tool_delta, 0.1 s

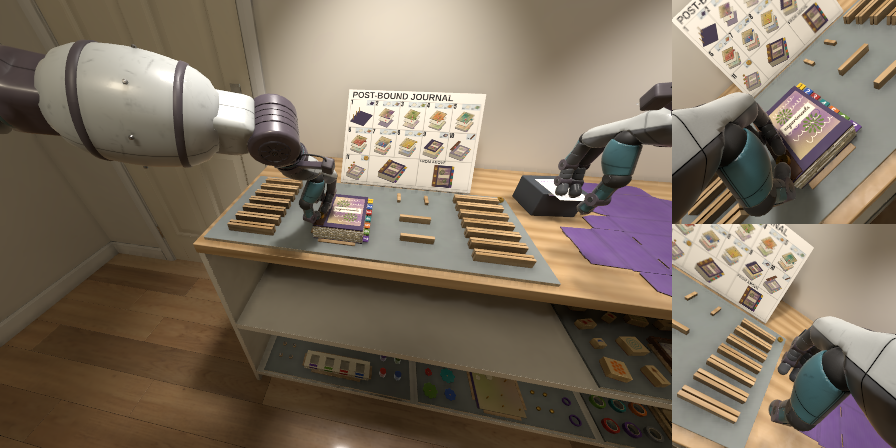R 449 239 400, 0 100 0, 19 0 98, 40, tips 22 28 153, 30 88 154, 6 88 154. L -40 352 495, -4 100 -3, -42 -5 -90, 4, tips 23 -39 133, 27 -73 135, 9 -55 80. Base. Camera 413, 0 61 79, 100 0 0

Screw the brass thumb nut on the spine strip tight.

R500501501500500500501t500500500i500500500m500500500 L501498501500500534496t502494498i501506497m500500500 B500500500
